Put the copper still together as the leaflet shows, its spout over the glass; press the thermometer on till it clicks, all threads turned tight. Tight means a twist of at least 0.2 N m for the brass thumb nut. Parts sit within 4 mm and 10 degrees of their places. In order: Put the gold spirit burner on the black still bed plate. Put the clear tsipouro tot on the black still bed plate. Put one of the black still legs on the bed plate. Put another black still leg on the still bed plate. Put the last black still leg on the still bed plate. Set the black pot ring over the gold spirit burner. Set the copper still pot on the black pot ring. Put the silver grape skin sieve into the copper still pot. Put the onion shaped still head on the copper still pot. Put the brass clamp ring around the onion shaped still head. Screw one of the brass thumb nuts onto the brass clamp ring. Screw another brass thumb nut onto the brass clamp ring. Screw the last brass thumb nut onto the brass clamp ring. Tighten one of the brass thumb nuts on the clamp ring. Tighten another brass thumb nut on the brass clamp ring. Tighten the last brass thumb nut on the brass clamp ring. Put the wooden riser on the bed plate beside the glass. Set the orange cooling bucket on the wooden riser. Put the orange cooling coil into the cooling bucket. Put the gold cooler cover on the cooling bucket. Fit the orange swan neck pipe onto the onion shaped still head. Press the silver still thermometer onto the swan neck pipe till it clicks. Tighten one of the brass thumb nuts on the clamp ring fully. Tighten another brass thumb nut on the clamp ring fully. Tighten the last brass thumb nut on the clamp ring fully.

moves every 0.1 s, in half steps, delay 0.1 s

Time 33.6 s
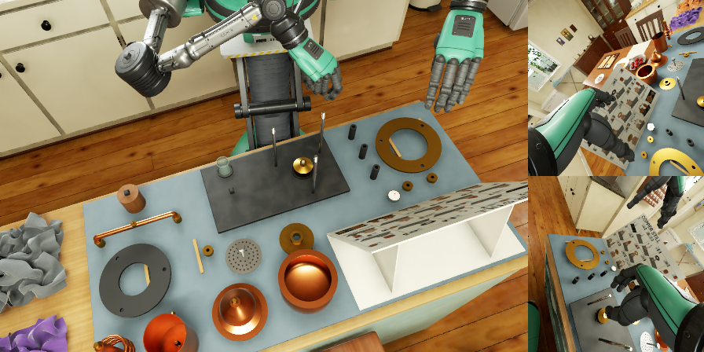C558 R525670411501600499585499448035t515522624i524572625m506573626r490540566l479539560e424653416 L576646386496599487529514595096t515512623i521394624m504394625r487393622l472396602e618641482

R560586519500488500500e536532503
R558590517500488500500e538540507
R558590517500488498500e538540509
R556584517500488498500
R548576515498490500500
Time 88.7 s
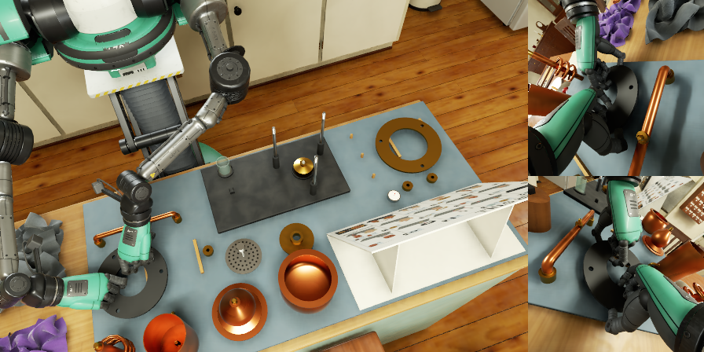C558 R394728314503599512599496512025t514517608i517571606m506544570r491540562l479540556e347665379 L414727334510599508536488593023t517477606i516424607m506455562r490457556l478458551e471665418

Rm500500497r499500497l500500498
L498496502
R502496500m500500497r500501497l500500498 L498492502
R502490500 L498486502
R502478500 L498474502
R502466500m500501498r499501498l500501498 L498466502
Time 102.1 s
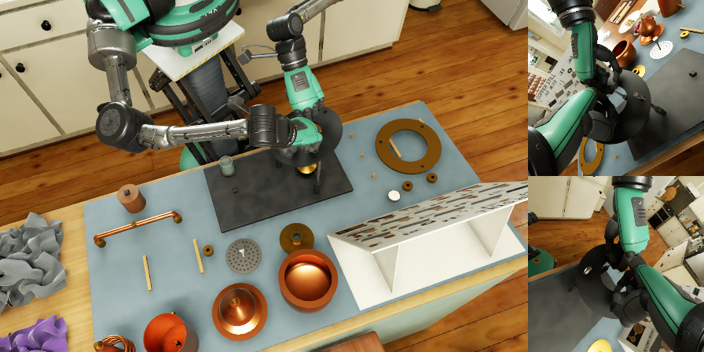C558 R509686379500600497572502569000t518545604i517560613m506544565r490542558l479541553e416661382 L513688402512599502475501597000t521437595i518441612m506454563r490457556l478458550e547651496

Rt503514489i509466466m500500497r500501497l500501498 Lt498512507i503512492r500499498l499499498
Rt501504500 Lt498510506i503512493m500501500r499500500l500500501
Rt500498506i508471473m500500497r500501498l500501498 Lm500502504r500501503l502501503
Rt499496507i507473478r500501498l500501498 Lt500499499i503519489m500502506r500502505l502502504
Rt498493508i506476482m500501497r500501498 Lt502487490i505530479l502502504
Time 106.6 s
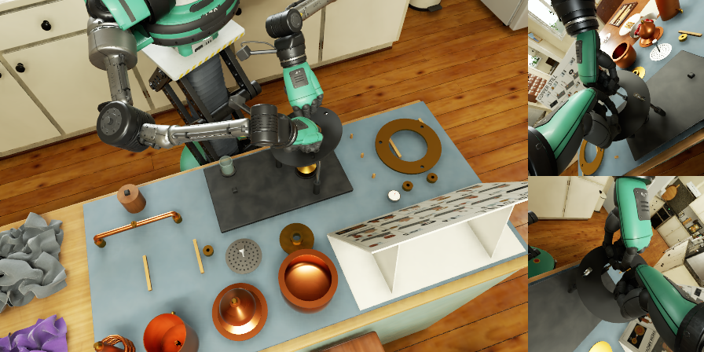C558 R509687380500600497573502569000t521563591i519554611m506545565r490542558l478541552e416662383 L512686402511599501476502597000t518451604i519436614m506455562r490457555l478458550e548651496

Rt498491509i504481486m500500497r500501498l500501498 Lt505482484i508538464m500500499r500499500l500499500
Rt498489509i503485489m500501497r500501498 Lt502492496i508536466m500499498r500499498
Rt498487508i502489492r500501498l499500498 Lt499501505i507533473m500499498l500499498
Rt498487508i502489493m500501500l500500499 Lt498505507i506530477m500499497r500499498l500499498
Rm500499503r500499502l501499502 Lt498507507i505526482r500499498
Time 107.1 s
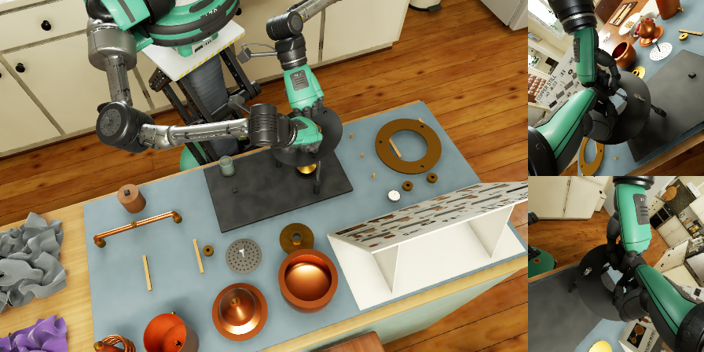C558 R509687379500600497572502569000t519553600i519558613m506546561r490544555l478542550e416661382 L512687402511599501476502597000t522434592i518440611m506454564r490457557l478458551e547651496

Rt499498501i502483490m500499505r500498504l502499504 Lt498509508i504522486m500499497r500499498l499500498
Rt502512492i506472480m500499505r500498505l501499504 Lt498511508i503517489m500499498r499499498l499500498
Rt504522482i509465468m500499503r500499502 Lt497512507i502513492m500499498r499499498l499499498
Rt505521481i510463463m500500499r500500499l500500499 Lt498511507i502511493m500501500r500500499l500500501
Rt503511492i509468467m500500497r500501497 Lm500502503r500501502l502501503
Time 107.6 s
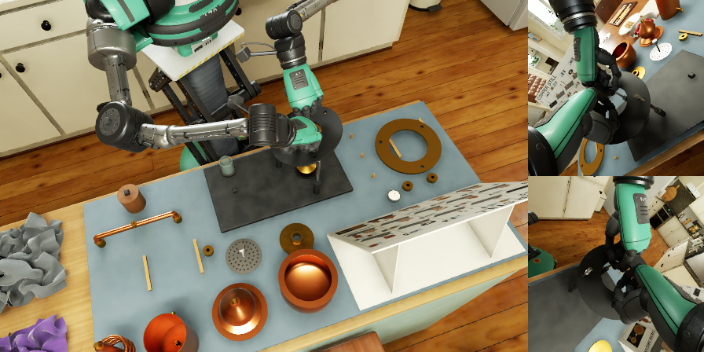C558 R509686379500600497572502569000t519555598i518557612m506544566r490542559l478541553e416661382 L512687402511599501476502597000t520445601i518438613m506453561r489456554l477458548e547651496

Rt501501503i509469470l500501498 Lt501493495i505526483m500503505r500502504l502502505
Rt499496507i507472476m500500497r499501498l500501498 Lt504481484i507535471
Rt498494507i506475480r499501498l500501498 Lt505478479i508538464m500501501r500500501l501500501
Rt498492508i505478484m500501497r500501498l499500498 Lt504486488i509537465m500499499
Rt498490508i504482487r500501498l499500498 Lt501497501i508534469m500499498r500499498l500499498
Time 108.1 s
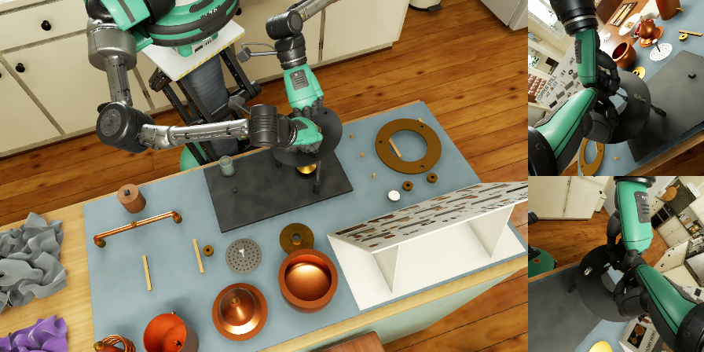C558 R509687379500600497572502569000t521561594i518555611m506545562r490543556l478542550e416662382 L512687401511599501476502597000t521436592i518439612m506456565r490458558l478459553e547651496

Rt498488508i503486491m500501497r500501498l499501498 Lt499503507i507531475m500499498r500499498
Rt497487508i502490493m500501499l500501499 Lt498506508i506528480m500499498r500499498l500499498
Rm500499503r500500502l501500502 Lt497509508i505525484m500499497r500499498l499499498
Rm500498505r500499504l502498504 Lt497511508i504520487r500499498
Rt500502499i504480488m500498506r500498505l502498505 Lt497512508i503515491m500499498r500499498l499500498
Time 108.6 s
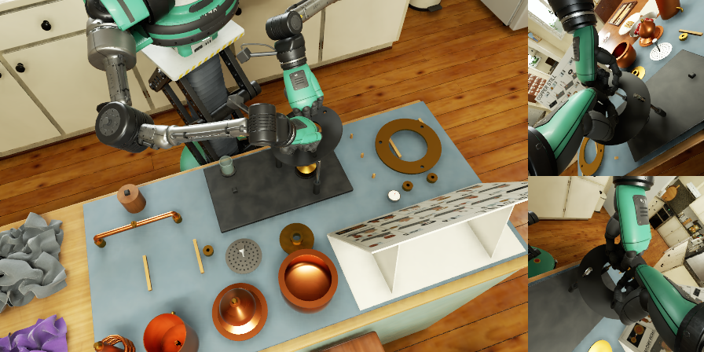C558 R509686379500600497572502569000t518547604i517561613m506546560r490544554l477543548e416661382 L512687402512599501476502597000t521437596i518441612m506453562r490456555l478458550e547651496

Rt503515489i507470477m500499505r500498504 Lt497512507i502511493m500500498r500499498l500499499
Rt505523480i510463465m500500502r500499501 Lm500502502r500501501l501501502
Ri509464464m500501499r500501499l500501499 Lm500503504r500502503l502502504
Rt501506497i508470470m500500497r500501497l500501498 Lt502492495i505526484m500502506r500502505l502502505
Rt499496507i507473477m500500497 Lt504481485i508535472l501501503
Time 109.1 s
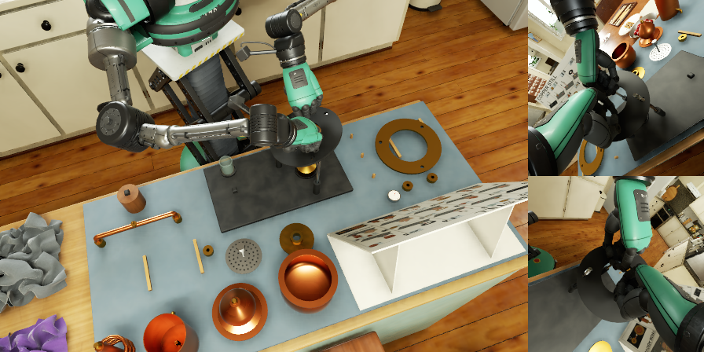C558 R509687379500600497572502569000t521563591i518555611m506544566r490542559l478541553e416662382 L512686402511599501476502597000t518452605i517436614m506455562r490457555l478458550e547651496

Rt498492510i505477482m500500497r500501498l500501498 Lt506478479i510539464m500500501r500500501l501500500
Rt498491509i505480486m500500497r500501498l500501498 Lt503486488m500500498r500499499l500499499
Rt498489508i504484489m500501497r500501498l499500498 Lt501497500i509534469m500500497r500499497l500499498
Rt498487508i503488492r499501498l499500498 Lt499503507i507531475m500499498l500499498
Rt498488507i503489493m500501499l499500500 Lt498506508i506528480m500499497r500499498
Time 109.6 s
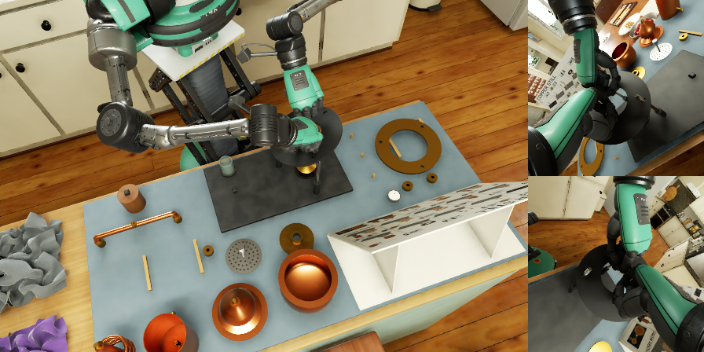C558 R509687380500600497572502569000t520556598i518555612m506545561r490543555l478542550e416661382 L512687401511599501476502597000t522434591i518440612m506454565r490457557l478459552e547651496

Rm500500503r500499502l501499502 Lt497508508i505524484r500499498l499499498
Ri503486492m500499505r500498504l502499504 Lt497510508i504520488m500499497r499499498
Rt501509495i500474482m500499506r500498505l502499504 Lt497512508i503515490r499499498l499500498
Rt503519485i501466470r500499503 Lt498512507i502511493l500499499
Rt505523480i506462462m500500501r500501500l501500500 Lm500502502r500500501l501501501
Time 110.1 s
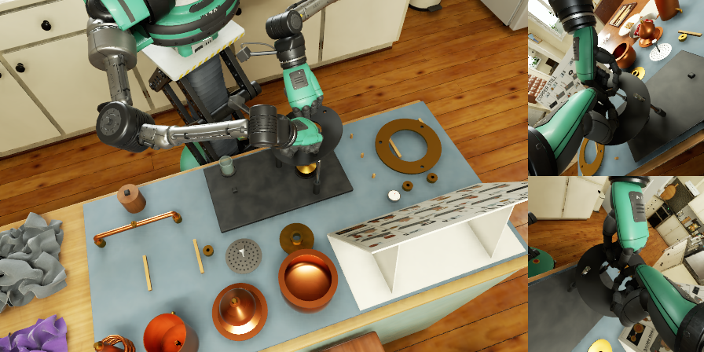C558 R509686379500600498573502568000t518546604i521561614m506544565r490542558l478541552e416661382 L512687402512599500477502597000t520442599i517441613m506453561r490456554l477457549e548651496

Rt503514489i508466466m500500497r500501497l500501498 Lm500503504r500501503l502501504
Rt501504500i508468467 Lt501492495i504526483m500503506r500502505l502502505
Rt500498506i508471474m500500497r500501498l500501498 Lt504482485i507535472l501501503
Rt499495507i506474478m500500497r500501498l500501498 Lt505478479i508538463m500500501r500500501
Rt498493507i505477482r500501498 Lt504486487i508537464m500499498r500499498l500499499
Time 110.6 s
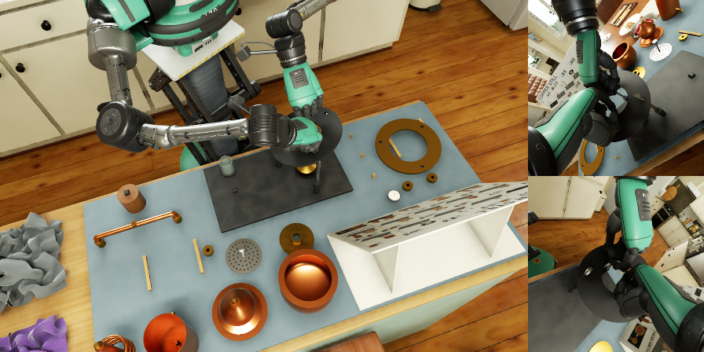C558 R509687380500600497572502569000t522563592i518555610m506545564r490543556l478542551e416662382 L512686402511599501476502597000t519443599i519438614m506456566r490458558l478459553e548651496

Rt498491508i505480486m500501497r500501498l499500498 Lt501497500i508534469l500499498
Rt497489509i503484490r500501498l499500498 Lt499503507i507531476m500499498r500499498
Rt497487509i502488493m500501497r500501498l499501498 Lt498506508i506527480m500500497r500499498l500499498
Rt498488508i502489493m500500501r499500500l501500501 Lt497508508i504524484r500499498l500499498
Rm500499504r500499503l502499504 Lt497510508i504519488m500499497r500499498
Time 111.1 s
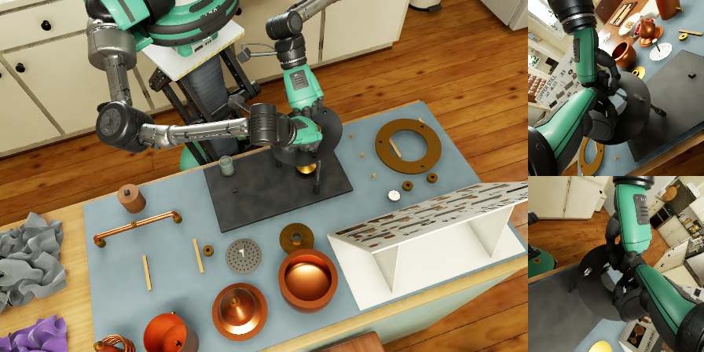C558 R509686379500600497572502569000t519553600i520558613m506546560r490544554l477543548e416661382 L512687402512599501476502597000t522436594i518441612m506454563r490457556l478458551e547651496

Rt501502498i501479486m500498506r500498505l502498505 Lt497512508i502514491r500499498l499500498
Rt503515488i508470476m500499505l501498504 Lt497512507i501511493m501500498r500499498l499499499
Rt505523479i511463464m500500502 Lm501502502r500501501l501501501
Rt504519484i510464464m500500499r500501499l500500499 Lm500502504r500502503l502502504
Rt501506498i508470470m500500497r500501497l500501498 Lt501495497i505523487m500502506r500502505l502502505
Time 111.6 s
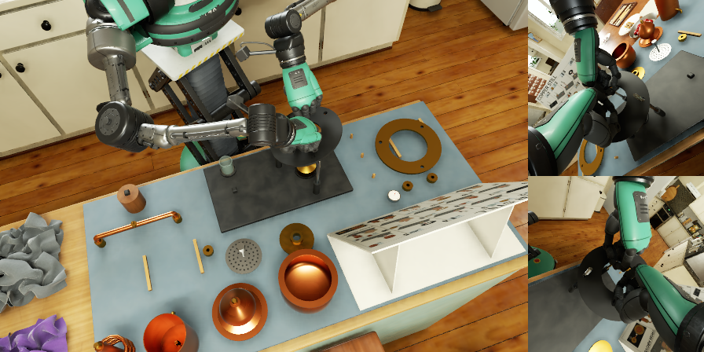C558 R509687379500600497572502569000t520558595i518555612m506544565r490542559l478540553e416661382 L512686402511599501476502597000t518450604i517436614m507454561r490456554l477457549e547651496

Rt500499505i508470471m500500497 Lt504484488i508532476
Rt499496507i507473476r500501498l500501498 Lt506477479i511538464m500500501r500500501l500500501
Rt498494507i506475480m500501497r500501498l500501498 Lt504483485m500499498r500499499l500499499
Rt498492508i505479485r500501498 Lt501494497i509535467r500499498l500499498
Rt497490509i504483489m500501497r500501498l499501498 Lt500502505i508532474m500499498r500499498l500499498
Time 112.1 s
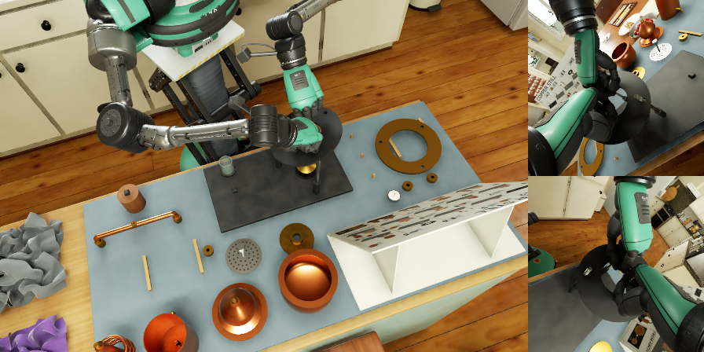C558 R509687380500600497572502569000t522561594i518555610m507545562r490544555l478542550e416662382 L512687401511599501476502597000t522434591i518440612m506454565r490458558l478459553e547651496

Rt497488509i503487492r499501498 Lt499505507i507529479m500500497r500499498l500499498
Rt497487508i502489493m500501500l500501500 Lt498507507i505526483r500499498l500499498
Rm500499504r500499502l501499503 Lt497509508i504522487m500499497r499499498
Rt499493504m500498506r500499504l502498504 Lt497511508i503517490r499499498l499500498
Rt500498501i503484491m500498506r500498505l502498505 Lt497512507i502512492m500499498r500499498l499499498
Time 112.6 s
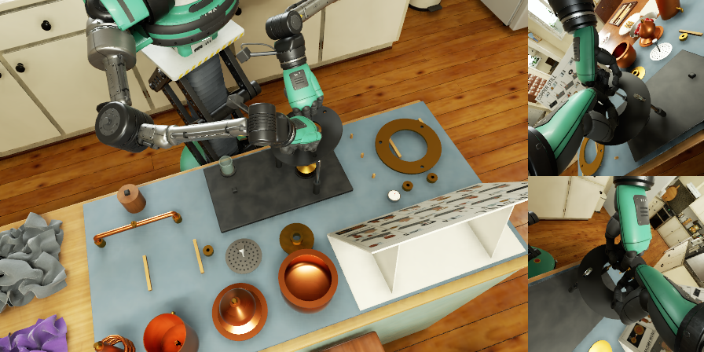C558 R508686379500600497572502569000t518547604i517560613m507546560r489544554l477543549e416661382 L512687402512599501476502597000t521440598i518441613m506453562r490456555l478457550e547651496

Rt502512492i506473480m500499504r500499504 Lt497511507i501511493m500502500r500501500l500501500
Rt504521483i509466469r500499502 Lt498507504m500503503r500501502l502501503
Rt505522480i510464463m500501499r500500499l500500499 Lt500502501i502516491m500503505r500502504l502502504
Rt503512491i509468468m500500497r500501497l500501498 Lt503489492i506528481m500501505r500502505l502501504
Rt500499504i507472475m500500497 Lt505480483i509536470r500501502l501501502
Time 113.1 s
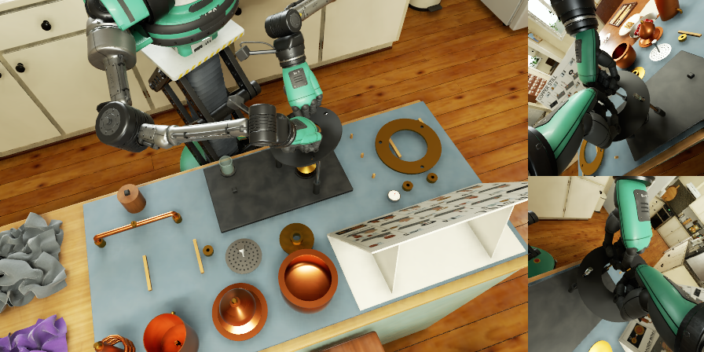C558 R509687379500600497572502569000t521561592i518555611m507544566r490542559l478541554e416662382 L512686402511599501476502597000t518452605i517436614m507456563r490457556l478458551e547651496

Rt499494509i506476481m500500497r500501498l500501498 Lt505479481i510538464m500499500r500499500
Rt498491509i505479485r500501498l500501498 Lt503488490m500500498r500499498l500499499
Rt498489509i504483489m500501497r500501498 Lt500498501i508534469m500500497r500499497l500499498
Rt498488508i503487491r500501498l499500498 Lt499503506i507531475m500500498
Rt497487508i502489493m500501498r500501498l499501499 Lt498506507i506528480m500500497r500499498l500499498
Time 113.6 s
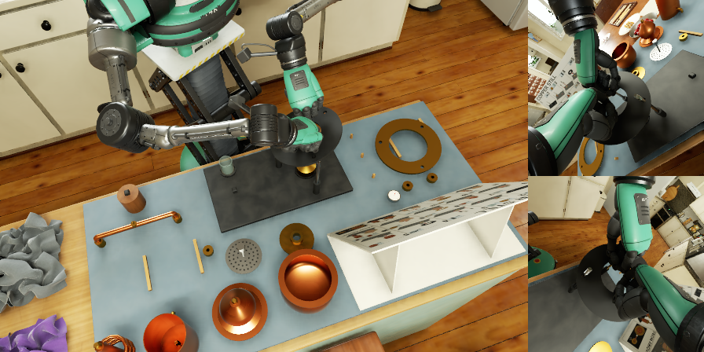C558 R509687380500600497572502569000t520557598i518555612m507545562r490544555l478542550e416661382 L512687401511599501476502597000t522434591i518440611m506454565r490457557l478459552e547651496

Rm500500502r500499501l501499501 Lt498508507i505524484r500499498l499500498
Rm500499505r500498503l502499503 Lt497510508i503520488m500499497r500499498l499500498
Rt500503499i504480488m500498506r500498505l502498504 Lt497511508i502515491r500499498l499500498
Rt503515489i507470477l501499503 Lt497512508i501511494m500499498r500499498l500499499
Rt505523480i510464466m500500501r500500501 Li498511493m500501501r500500501l501500502
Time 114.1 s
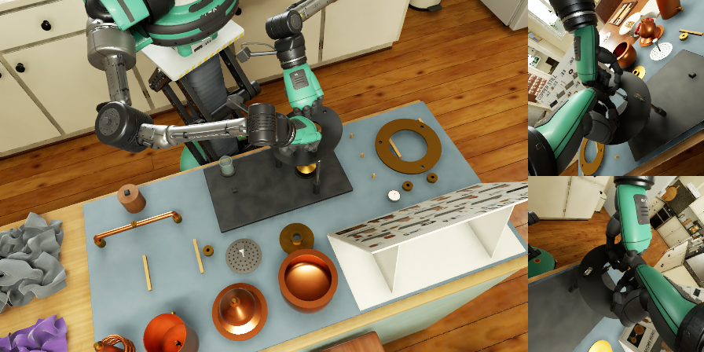C558 R508686379500600497572502569000t518545605i517560613m507544565r490542557l479541552e416661382 L513686402512599501475502597000t520443599i522441613m506453561r490456554l477458549e548651496

Rt505521482i509465464m500501498r500501499l500501499 Lm500502504r500501503l502501504
Rt502508496i508471471m500500497r500501497l500501498 Lt501496497i502521487m500503506r500502505l502502505
Rt500497506i507474477m500500497 Lt503485488i505532477
Rt499493509i506477482m500500497r500501498l500501498 Lt506477479i510538465m500500502r500501501l500500501
Rt498491509i504481486m500501497r500501498l500501498 Lt504482484i510538465m500499499r500500499l500499499
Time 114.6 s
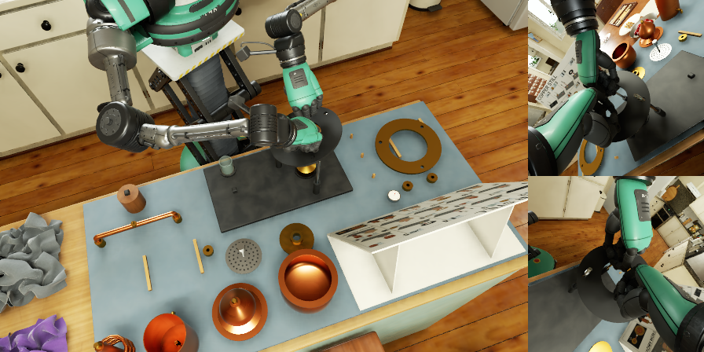C558 R509687380500600497572502569000t521562593i518554611m507544564r490543557l478542551e416662382 L512686402511599501476502597000t519446601i517437614m506456566r490458558l479460553e547651496

Rt497489509i503485490m500501497r499501498l499500498 Lt502493496m500499498r500499498l500499498
Rt497487509i502489493r499501498l499500498 Lt499501505i507532473m500500498r500499497l500499498
Rt498488508i502489493m500501500r500500499l499500500 Lt499505507i507529478m500500498l500499498
Rm500499504r500499502l501499503 Lt498507507i505526482m500500497r499499498l500499498
Rt499495503m500499505r500498504l502499504 Lt497509507i504522486r499499498l499500498
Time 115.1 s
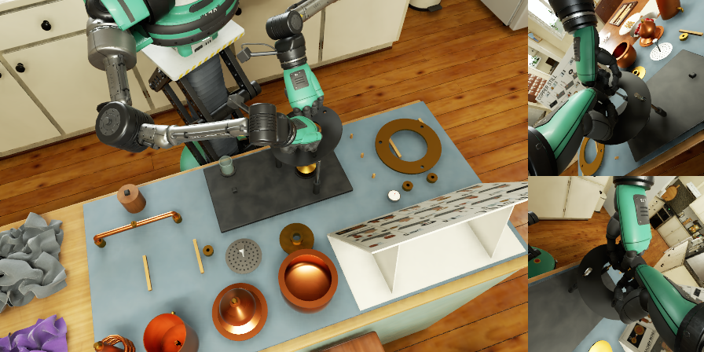C558 R509686379500600497572502569000t519549602i517559613m507546560r490544554l477542549e416661382 L512687402512599501476502597000t522435594i518440612m506454564r490457556l478458551e547651496

Rt500504497i503478487m500498506r500498505l502499504 Lt497511508i503517490m500499497r499499498l499500498
Rt503516488i506469475l501499503 Lt497512508i502512493r500499498l499499498
Rt505523479i508463463m500500501r500500501l500500501 Lt498511507i501511493m500501499r500499500l501500501
Rt505519484i509464463m500501498r500501498l500501499 Lm500502503r500501503l502501503
Rt501505499i508470471m500500497l500501498 Lt500498498i503521487m500503505r500502505l502502505
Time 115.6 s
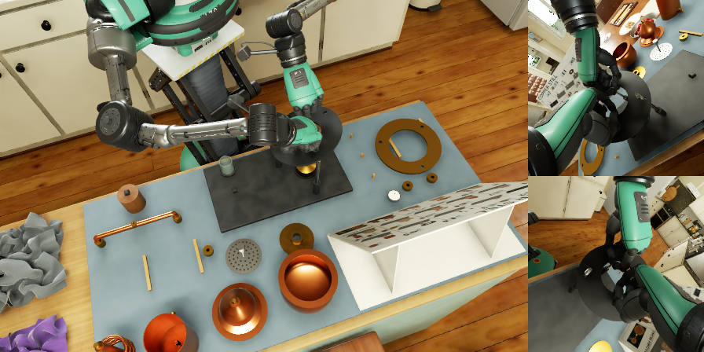C558 R509687380500600497572502569000t520558595i518555612m507544567r490542560l478540554e416661382 L512686402511599501476502597000t518449603i518437614m506453561r490456554l477457548e548651496

Rt499495508i506474478m500500497r500501497l500501498 Lt503485489i507531477m500501505
Rt498492509i505477482m500500497l500501498 Lt505477479i510538465m500500502l501500502
Rt498490509i505480486m500500497r500501498l500501498 Lt505482484i509537465m500499499r500499499l500499499
Rt497489509i503484489m500501497r500501498 Lt502493495r500499498
Rt497488508i502488492r500501498l499500498 Lt500501504i508532473m500499498r500499497l500499498
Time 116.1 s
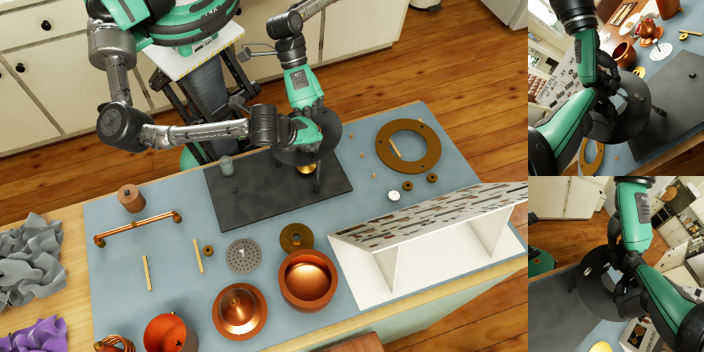C558 R509687380500600497572502569000t521558597i518555611m507545562r490543556l478542551e416662382 L512687401511599501476502597000t522434591i518440612m506454565r490458558l478459553e547651496

Rt497488508i502489493m500501500l500500499 Lt498505507i506529478m500499498l500499498
Rt499491505m500499503r500499502l501499502 Lt498507507i505525482m500500497r500499498
Rt500502499i500479487m500499505r500498504l502498504 Lt498509508i504521486m500499497r500499498l499500498
Rt503515489i507470476m500499505r500498504 Lt498511508i503516490r500499498l499500498
Rt505523480i510463464m500500502r500499502 Lt498512508i502512493m500499498r500499498l499499498
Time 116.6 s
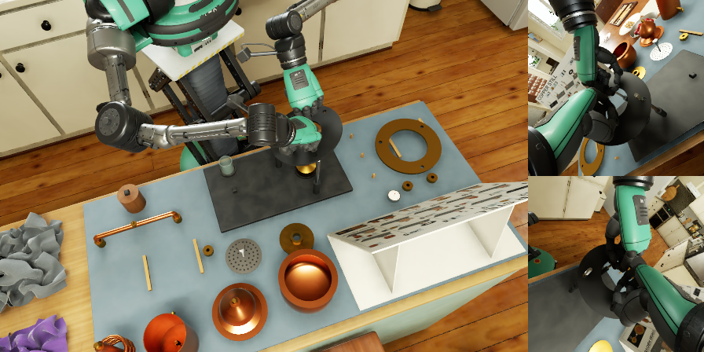C558 R508686379500600497572502569000t518545605i517560613m507545563r490543557l478541551e416661382 L512687402512599501476502597000t521440597i518441612m506453562r490456555l478457550e547651496

Rt504519483i509464463m500500499r500501499l500501499 Lt498511507i502511493m500502500r499500500l501500501
Rt502505498i508470471m500500497r500501497l500501498 Lt498507505m500503503r500501503l502501503
Rt500500504i508470471m500500497 Lm500503505r500502504l502502504
Rt499497506i507472476m500500497r500501498l500501498 Lt501490493i504526483m500502505r500502504l501502504
Rt498495506i506475480m500501497r500501498l500501498 Lt504480483i507535472
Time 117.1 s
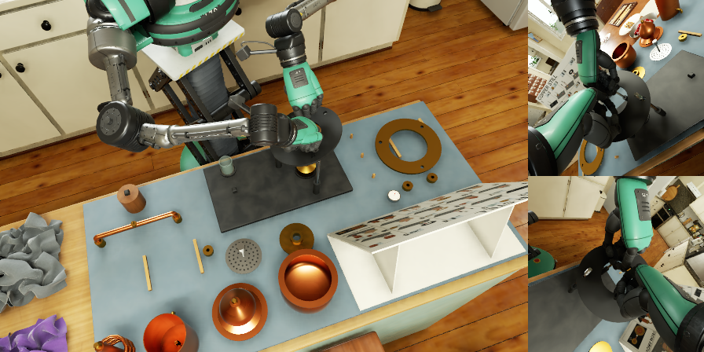C558 R509687380500600497572502569000t522562592i518555610m507545564r490543556l478541551e416662382 L512686402511599501476502597000t518452605i518436614m506455564r490457557l478458551e548651496

Rt498492507i505478484m500501497r499501498l499500498 Lt506478479i509538465m500499500r500499500l501500500
Rt498490508i504482487r499501498l499500498 Lt504488490i508535468m500500497r500499497l500499498
Rt498488509i503486491m500501498r500501498l499501498 Lt501497501m500500497
Rt498487508i502490493r500501499l500501500 Lt499503506i507530475m500500497r500499498l500499498
Rt498489507m500499503r500499502l501500503 Lt498506507i506527480r500499498l500499498
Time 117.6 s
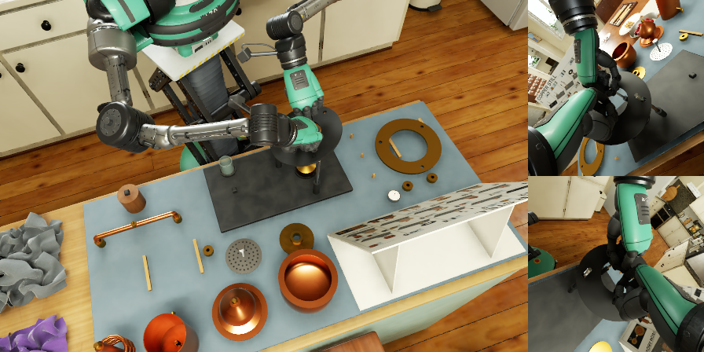C558 R509687380500600497572502569000t520555599i518556612m507546559r490544554l477542548e416661382 L512687402511599501476502597000t523434591i518441612m506455565r490457557l478459551e547651496

Rm500498505r500499504l502498504 Lt497508508i505523485m500499497r500499498
Rt500503498i504479487m500498507r500498505l502498505 Lt497510508i504519488r500499498l499500498
Rt503516489i508469477 Lt497512508i503514491m500499497r500499498l499499498
Rt505524479i510463464m500500502l501500501 Lt497512508i502510494l499499499
Rt504518485m500501498r500501498l500501499 Lm500501502r500501502l501500502
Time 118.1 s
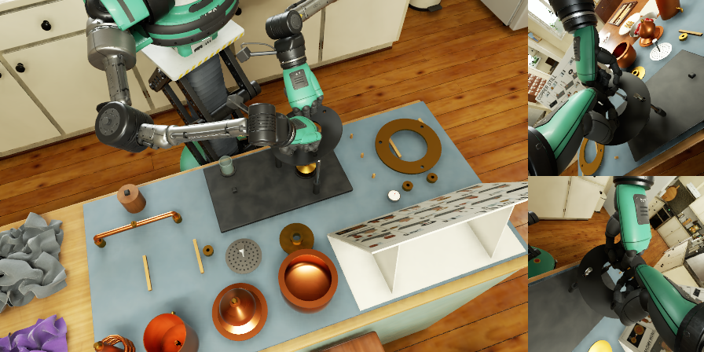C558 R509686379500600497572502569000t519550602i518559613m507544566r490542559l478541553e416661382 L512687402512599501476502597000t520443599i518440613m506454561r490456554l477458549e547651496

Rt502506497i509469469m500500497l500501498 Lm500502505r500501504l502502504
Rt500500504i508470472m500500497l500501498 Lt501494496i504523486m500502507r500502505l502502505
Rt499497506i507473477m500500497r500501498l500501498 Lt504483486i507533475
Rt498494507i506476481r500501498l500501498 Lt506477478i510538465m500500501r500500501l501500501
Rt498492508i505479485m500501497r500501498l499500498 Lt504484485i509536466m500499497r500499498l500499498
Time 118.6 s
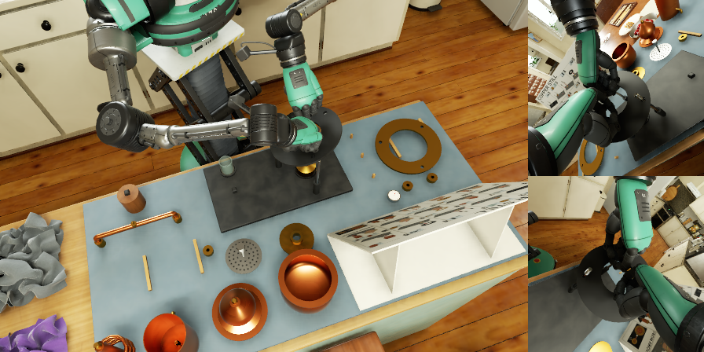C558 R509687380500600497572502569000t522562593i518555611m507545563r490543556l478542551e416662382 L512686402511599501476502597000t519445601i518438613m506456566r490458559l478459553e547651496

Rt498489508i504483488r500501498l499500498 Lt501495498i508534468
Rt498487509i503487492m500501497r499501498l499501498 Lt499502506i507531474m500500498r500499498
Rt497487508i502489493m500501500l500501500 Lt498505507i506528479m500500497r499499498l500499498
Rm500499503r500499502l501499503 Lt498508508i505525484r499499498
Rm500498506r500498504l502498504 Lt498510508i504521487m500499497r500499498l499500498
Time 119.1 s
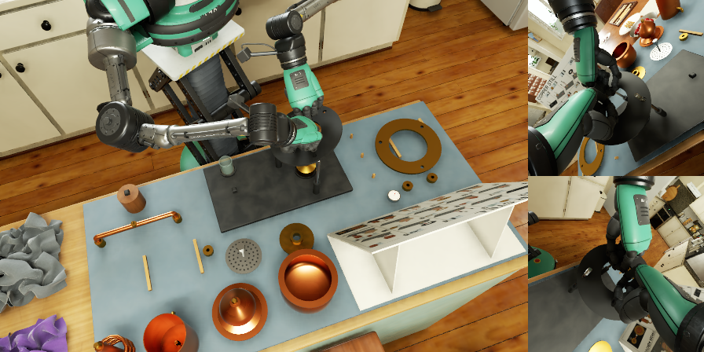C558 R509686380500600497572502569000t519550601i517559613m507546559r489544554l477543548e416661382 L512687402512599501476502597000t522435594i518441611m506454564r490457556l478458551e547651496

Rt501506496i505477485m500498506r500498505l502498505 Lt498511508i503515490r500499498l499500498
Rt503518487i508468474r500499503 Lt497512508i502511493m500499498r500499498l499499498
Rt505524479i510463463m500500501r500500501l501500501 Li502511494m500502501r500500501l501500501
Rt504517486i510465465m500501498r500501498l500501498 Lt498507505m500503503r500501503l502501504
Rt501502500i508471472m500500497 Lt500501501i503517491m500503505r500502505l502502505
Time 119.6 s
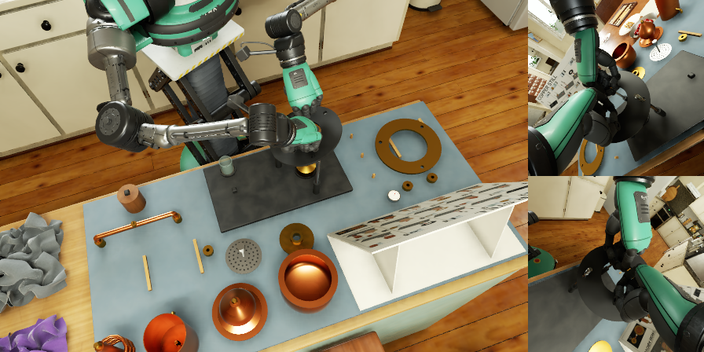C558 R509687380500600497572502569000t520560594i518555611m507544566r490542559l478541554e416661382 L512686402511599501476502597000t518449603i517437614m506453561r490456554l477457548e547651496

Rt499495507i506474479m500500497r500501497 Lt502488491i506528481m500501505r500502504l501502504
Rt498492508i505478483m500500497l500501498 Lt505479481i509536469m500500503r500501502l501501502
Rt498491509i504481487m500501497r500501498 Lt505480480i510538464m500499500r500500499l500499500
Rt498489509i503485490m500501497r500501498l499501498 Lt503489491i509536465m500500497r500499497l500499498
Rt498487508i502489493r500501498 Lt500499503i508533471m500500497
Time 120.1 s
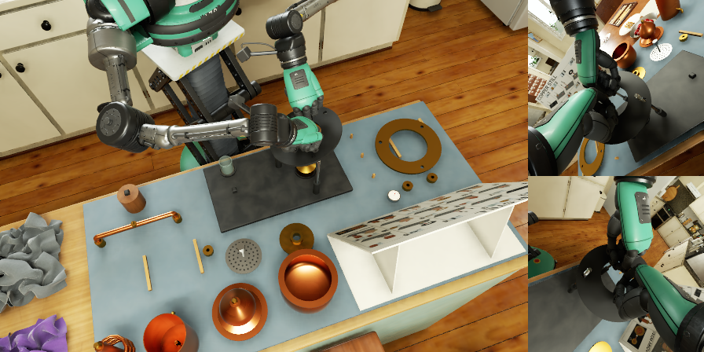C558 R509687380500600497572502569000t520557597i518555612m507545562r490543556l478542550e416662382 L512687402511599501476502597000t522435591i518440612m506455566r490458559l479459553e547651496

Rt498488507i502489493m500500501r499500500l500500501 Lt499504507i507529477m500499498r500499498l500499498
Rm500499504r500499503l502499503 Lt498506507i505526481m500500497r500499498l500499498
Rt500498501i504483490m500498506r500498504l502498504 Lt498509508i505522486r500499498
Rt502512492i506472479m500499505r500498504 Lt497511508i503518489m500499497r500499498l499500498
Rt504522483i509465468r500499502 Lt497512508i502513492m500499497r500499498l499500498
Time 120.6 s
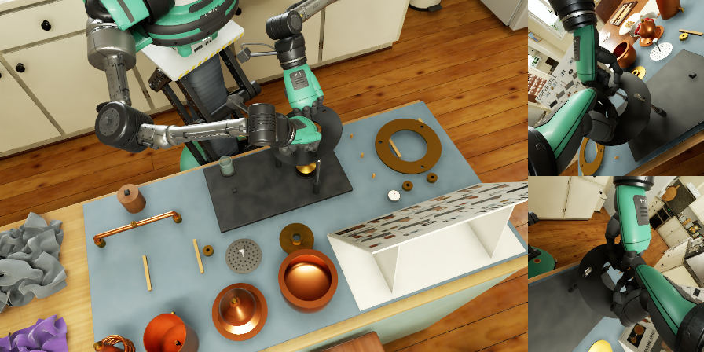C558 R508686379500600497572502569000t518545605i517561613m507545564r490543557l478542552e416661382 L512687402512599501476502597000t521439596i518442612m506454562r490456555l478458550e547651496

Rt505521482i511463464m500500499r500500499l500500499 Lt498512508i502511494m500500498l500499500
Rt503511493i509467468m500500497r500501497l500501498 Lm500502503r500501502l501500502
Rt501502502i509469470m500500497 Lt499505503m500502505r500502504l502501504
Rt499497506i507472476m500500497r500501498l500501498 Lt500495497i503520488m500502506r500502505l502502505
Rt498494507i506475480m500501497r500501498l500501498 Lt503484487i506531477m500501504
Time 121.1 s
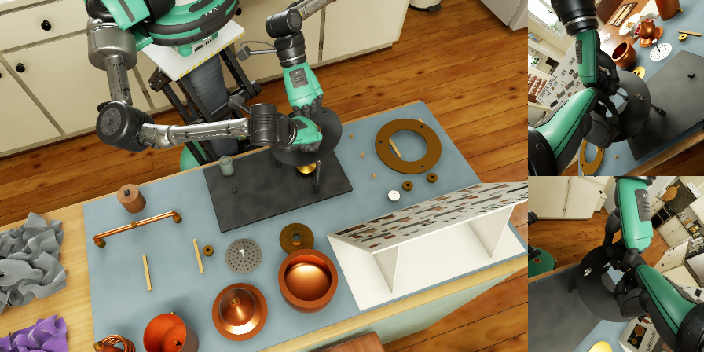C558 R509687380500600497572502569000t522563592i518555611m507545564r490543557l478542551e416662382 L512686402511599501476502597000t518452605i518437614m506455563r490457556l478458551e548651496

Rt498492507i505478484r500501498 Lt505477479i508537466m500500501r500500501l500500501
Rt498490508i504482488m500501497r500501498l499500498 L494506514t505482484i508537465m500500498r500499498l500499499
R482482486t498488508i503486491r500501498l499501498 L494496518t502493496l500499498
R480474486t497487508i502489493m500501499l500501499 L494486520t500501505i508532473m500499497r499499497l500499498
R480464486t498490506m500499503r500499502l501499502 L494474520t496519514i502509496l500499498
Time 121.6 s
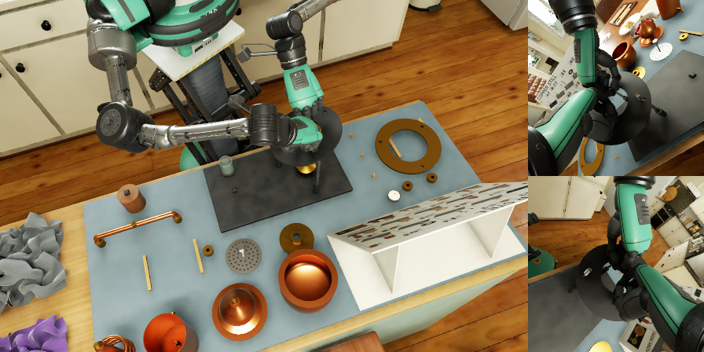C558 R509686380500600497572502569000t520554599i518557613m507546560r490544554l477542548e416661382 L512686402511599501476501597000t522434591i519445609m506454565r490457557l478458552e547651496

R488452492m500498505r500499504l502498504 L494468510t495513514i501508497m500499497r500499498
R486450488i502493493m500498506r500498505l502498505 L494464512t496510512m500499497r500499498l499500498
R484462486m500499505r500499504l501499504 L494466520t496508510r500499498l499500498
R480464480 L495466528t496511512i499501498m500499498r500499498
R476464478 L493464534t496513512i499499499m500501500
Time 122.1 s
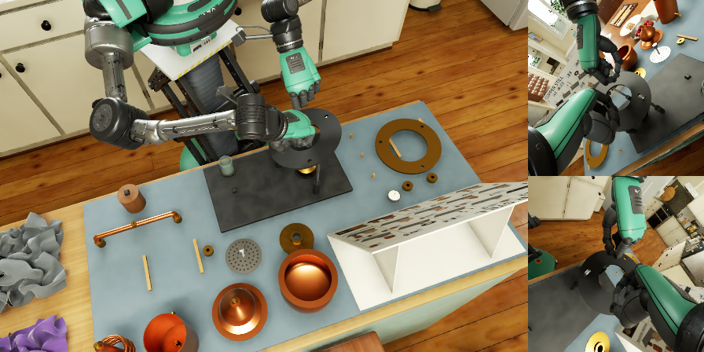C558 R504676376500600497573502568000t518543605i519553610m507544566r490542559l479541553e415657381 L510678407512599502476501597000t522443593i521451608m506453560r490456554l477458549e548648498

R474464477t500497501i500500497m500500502r500500502l500500502 L491464534t495517513i499496500m500502503r500501501l501501501
R474466479t500488502i499509498m500499504r500498503l501498503 L489468530t496522512i498487500m500502506r500504505l501501504
R480474484t499484502i498515499m500498505r500499503l500499503 L494476522t497528511i498483498m500504511r500503511l502503510
R488484490t499485502i498514500 L496482516i498486497m500501510r500502510e504486508
R494492494m500500502r500500502l500500502 Lt500513503i499492499m500501507
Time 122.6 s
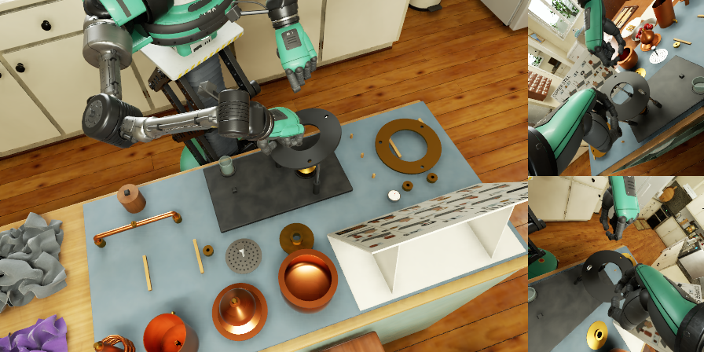C558 R498668370501600497573502569003t517533607i518561608m507543571r490541562l479539557e413654380 L509669415512599502476501597000t517463605i518438608m506456566r490460559l478459553e550645501

Rt500496500m499502503r500500502 Lt500505500m500499504
Rt500499499r500500502l501500502 Lr500500501l500500501
Rr500500502 Lr500500501
hold
L500498502 B501504494
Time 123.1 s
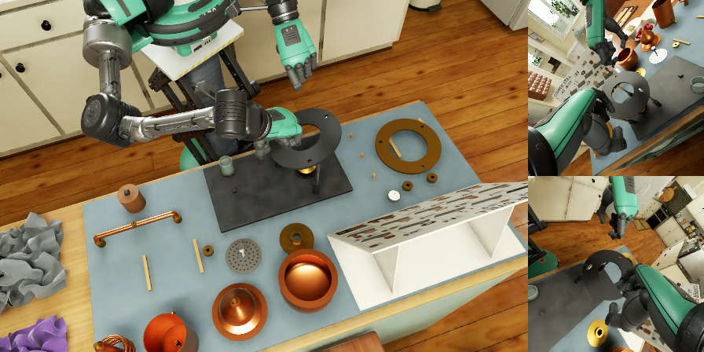C558 R498667369500600497573502569017t517525607i517569608m506544574r490541565l479539559e413653380 L509668415512599502476501597017t517475607i517430607m506457574r490460566l479461559e550643501

B504510482
B506517469
B509523458
B511528448
B513532438
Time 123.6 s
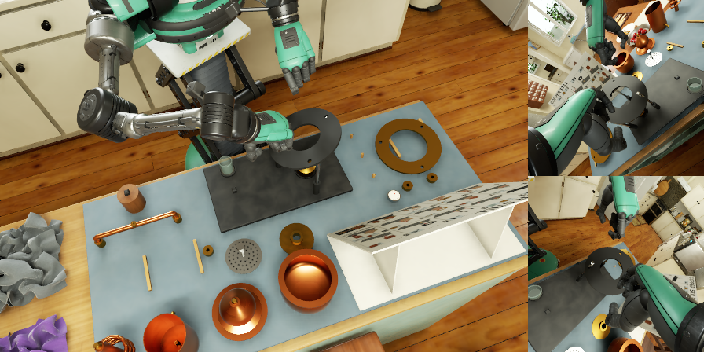C558 R493667367500600497578502562017t517525607i517569608m506544575r490541566l479539559e410653385 L508668412512599501484501599017t517475607i517430607m506457574r490460566l478461559e557643495

R502500500 B514536431
B516538427
B517539425
B516540425
B515539427
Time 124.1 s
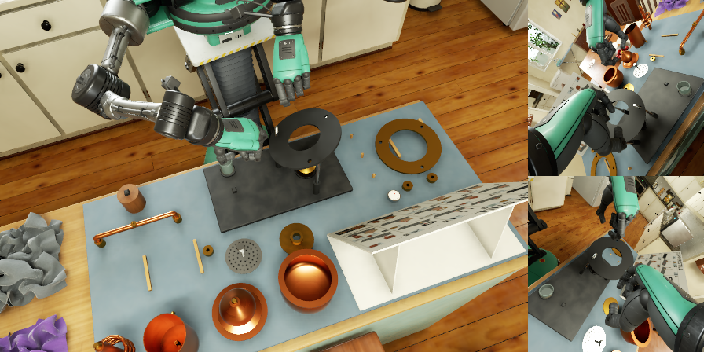C558 R479667364499600497592502540017t517525607i517569608m506544575r490541566l479539559e403653402 L505668403512599498510501599017t517475607i517430607m506457574r490460566l478461559e573643470

B515536432
B514532438
L496500498 B511528446
B509523456
B506517468
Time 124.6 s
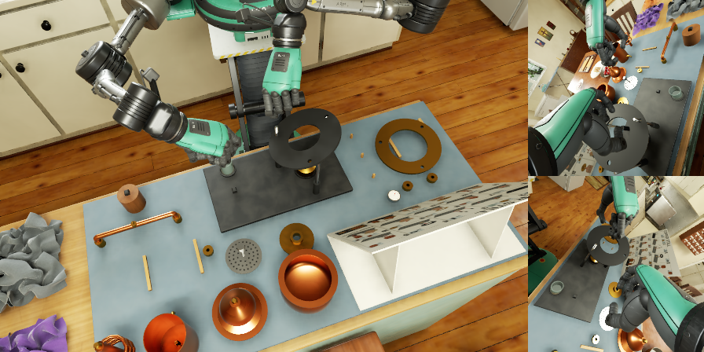C558 R465667363498600497599502516017t517525607i517569608m506544575r490541566l479539559e400653420 L500668395511599495534501594017t517475607i517430607m506457574r490460566l478461559e582643443

B504511481
B501504493
hold
hold
hold
